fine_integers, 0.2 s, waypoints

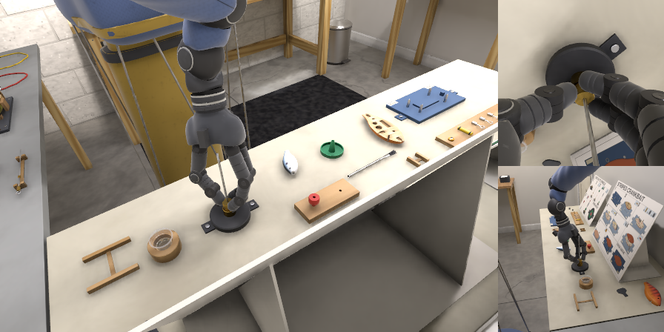R 534 -137 51, 28 -15 -95, 77 62 13, 6, tips 0 -15 176, 15 7 175, -15 19 178. Base. Camera 913 -293 484, -65 37 -66, 57 82 -10
53393,-13695,5123,12393,25341,-214,572,0,-1514,17578,1517,711,17517,-1517,1906,17803,0,0,0

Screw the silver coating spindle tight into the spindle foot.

53622,-14005,5199,12483,25231,-282,0,0,582,16578,1517,186,17246,-1517,-368,16915,10,4,7
